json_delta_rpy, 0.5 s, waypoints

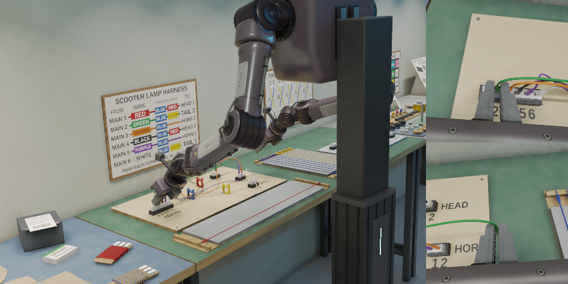R 536 -223 894, 70 8 -71, 12 -99 0, 4. L 473 328 838, 70 9 -71, 13 -99 0, 7. Base. Camera -939 1242 1442, 75 -62 -24, -65 -76 -5

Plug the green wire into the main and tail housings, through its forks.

{"right": {"position": {"x": -0.1, "y": 0.1, "z": 0.0}, "grip": 0.00}, "left": {"position": {"x": -7.8, "y": -0.6, "z": -0.7}, "grip": 0.08}, "base": {"forward": -0.1, "left": 0.0, "turn_left": 0.0}}
